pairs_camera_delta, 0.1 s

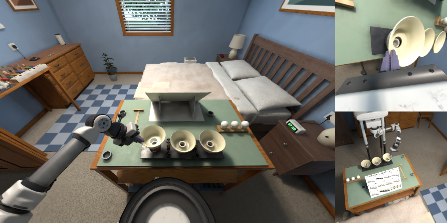R -133 147 563, 50 47 73, 79 -58 -18, 2. Base. Head 0 45. Camera 658, 0 -71 -71

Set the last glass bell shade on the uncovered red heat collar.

position x=+1 y=+1 z=-2 rotation rx=+0.3 ry=+0.1 rz=-0.1 grip=-2 | base forward=+0 left=+0 turn_left=+0.0
